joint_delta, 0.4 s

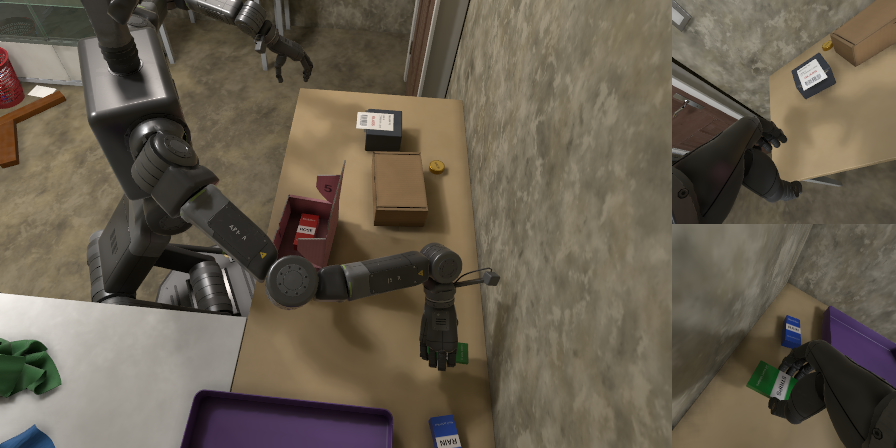R joints 50 56 -44 58 29 -93 117, 462 -658 68, 17 -10 -98, -50 -87 0, 40, tips 16 18 124, 21 73 126, 4 74 125, -13 74 122, -27 70 109. L joints 68 72 -74 125 55 -60 44, 428 266 152, 0 1 -100, -97 24 0, 62, tips 15 -8 125, 21 -86 126, 4 -86 126, -12 -86 122, -28 -88 109. Torso joints 321. Base. Camera 83 -904 1053, 23 54 -81, 93 -38 1

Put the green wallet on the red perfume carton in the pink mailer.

R385688553820616488465486t500511499i500493499m500497499r500499500l500500500 L499499500499500501500501t500500500i500500500m500500500r500500500l500500500 B500500500
